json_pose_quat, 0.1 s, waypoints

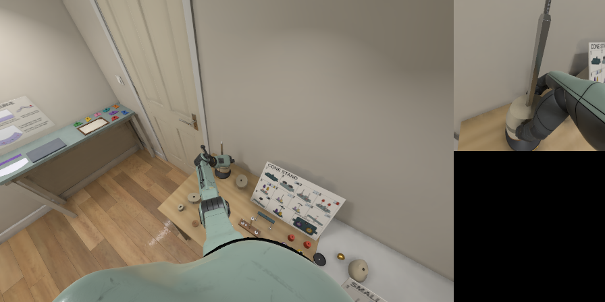R 683 386 130, 38 27 -88, 61 -79 2, 77, tips 19 8 149, 31 101 150, 9 108 150, -14 52 68. Base. Head 28 48. Camera 100 38 991, 59 32 -74, 47 -88 0
{"arm": {"position": [0.683, 0.386, 0.130], "rotation": [0.067, -0.918, -0.314, -0.232], "gripper": 0.077, "thumb": [0.019, 0.008, 0.149], "index": [0.031, 0.101, 0.150], "middle": [0.009, 0.108, 0.150], "ring": [-0.014, 0.052, 0.068]}, "base": [0.000, 0.000, 0.000], "head": [0.492, 0.834]}

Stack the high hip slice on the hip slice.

{"arm": {"position": [0.684, 0.385, 0.122], "rotation": [0.065, -0.918, -0.317, -0.229], "gripper": 0.062, "thumb": [0.019, 0.010, 0.149], "middle": [0.009, 0.106, 0.150]}}
